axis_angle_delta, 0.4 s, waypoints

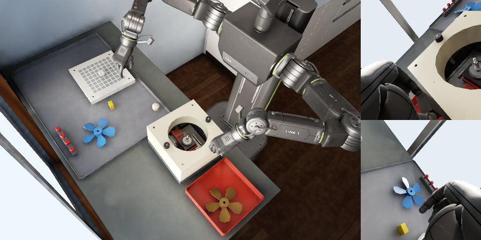R 502 -290 207, 0 0 -100, 97 26 0, 32, tips 13 9 104, 12 69 105, 6 37 62, -8 34 55, -17 33 50. L 463 190 179, -3 -11 -99, -94 33 -1, 13, tips 13 -22 104, 12 -57 105, 5 -38 53, -9 -36 47, -18 -35 43. Base. Camera 920 417 1138, -39 -36 -85, -73 68 5

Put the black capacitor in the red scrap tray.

right position: 0.0 0.0 0.0; thumb: 0.0 0.0 0.0; index: 0.0 0.0 0.0; middle: 0.0 0.0 0.0; ring: 0.0 0.0 0.0; little: 0.0 0.0 0.0
left position: -0.3 6.5 -8.9; rotation: 0.14 0.00 -0.99 4.0; gripper: 0.0; thumb: 0.1 -1.3 -0.3; index: 0.3 1.3 -0.4; middle: 0.0 0.0 0.1; ring: 0.0 0.0 0.0; little: 0.1 0.1 0.0
base: 0.0 0.0 0.0
